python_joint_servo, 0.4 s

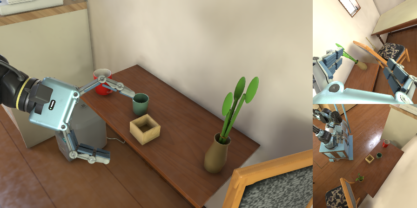R joints -77 -27 105 -71 80 -41, 560 278 347, 94 -4 -33, -29 -60 -75, 120. Camera 612 -54 690, 3 77 -64, 100 3 7
arm.servo_j([-1.346, -0.477, 1.839, -1.236, 1.395, -0.716])
arm.gripper.move(0.120)

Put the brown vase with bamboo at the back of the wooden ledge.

arm.servo_j([-1.134, -0.379, 1.936, -1.002, 1.127, -0.429])
arm.gripper.move(0.112)
